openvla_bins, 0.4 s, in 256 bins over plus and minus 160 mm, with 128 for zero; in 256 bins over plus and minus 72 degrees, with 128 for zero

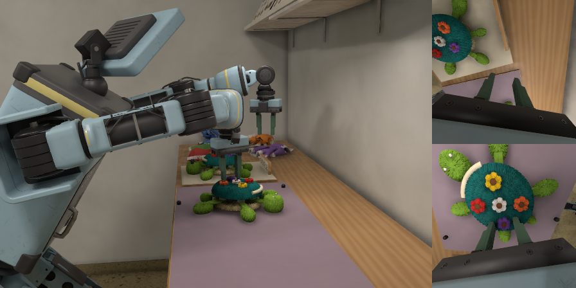R 46 98 1250, 4 98 19, -91 11 -39, 38. L 187 -46 1488, 3 98 18, 92 4 -39, 39. Base. Camera 440, -3 -98 -19

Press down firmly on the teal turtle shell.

126 118 125 128 127 128 89 128 128 128 128 128 128 90 128 128 128
